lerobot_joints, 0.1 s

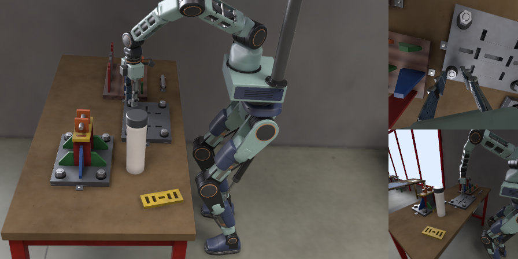R joints -37 57 -49 109 63 46 103, 496 0 800, 0 0 -100, -49 87 0, 44. Torso joints 363. Base. Camera 456 1716 1839, -12 -82 -56, -99 8 10
{"j1.pos": -37.4, "j2.pos": 57.2, "j3.pos": -48.8, "j4.pos": 109.0, "j5.pos": 62.7, "j6.pos": 45.5, "j7.pos": 103.2, "grip.pos": 32, "t1.pos": 363.0, "forward.pos": 0.0, "left.pos": 0.0, "turn_left.pos": 0.0}

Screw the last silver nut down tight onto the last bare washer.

{"j1.pos": -34.5, "j2.pos": 54.7, "j3.pos": -44.8, "j4.pos": 108.9, "j5.pos": 58.3, "j6.pos": 42.8, "j7.pos": 78.7, "grip.pos": 32, "t1.pos": 362.0, "forward.pos": 0.1, "left.pos": 0.1, "turn_left.pos": 0.0}
